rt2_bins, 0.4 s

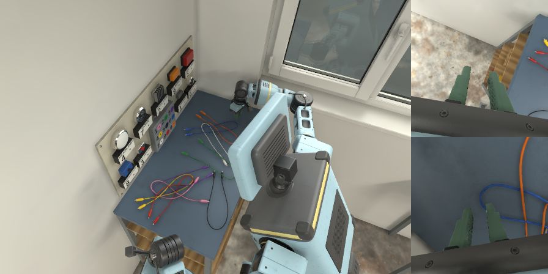R 473 -530 55, 1 0 -100, 29 96 0, 22. L 450 415 294, 41 9 -91, 18 -98 -1, 28. Base. Camera 177 586 1279, 25 -57 -78, -91 -42 1

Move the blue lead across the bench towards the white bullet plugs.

0 128 128 122 128 128 128 205 128 128 128 128 128 128 190 128 128 128
